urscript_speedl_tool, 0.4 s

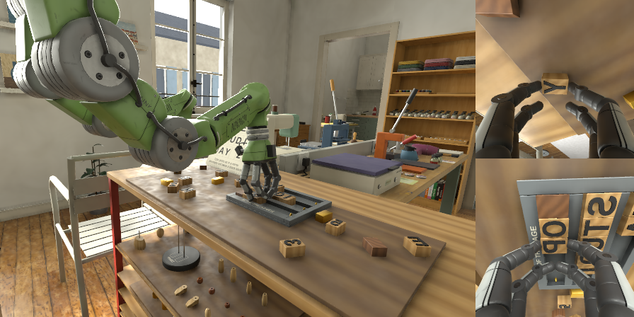R 75 241 682, 12 98 -13, 73 0 68, 36, tips 18 -26 147, 18 25 147, -18 7 141, -18 -7 141. L -244 249 1004, -17 98 -3, 16 0 -99, 37, tips 18 26 147, 18 -27 147, -18 -26 147, -18 27 147. Base. Camera 285, 1 20 98, 100 -3 0

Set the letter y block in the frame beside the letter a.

speedl(in_tool([0.000, 0.000, -0.007, 0.00, 0.00, 0.00]), a=5) # right
rq_move(171) # right
set_thumb([0.000, -0.008, 0.001]) # right
set_index([0.000, 0.012, 0.001]) # right
set_middle([0.000, 0.011, 0.001]) # right
set_ring([0.000, -0.011, 0.001]) # right
speedl(in_tool([0.000, 0.000, 0.000, 0.00, 0.00, 0.00]), a=5) # left
rq_move(214) # left
set_thumb([0.000, -0.015, -0.010]) # left
set_index([0.000, 0.026, -0.014]) # left
set_middle([0.000, 0.024, -0.012]) # left
set_ring([0.000, -0.024, -0.012]) # left
set_base([0.000, 0.000, 0.000])
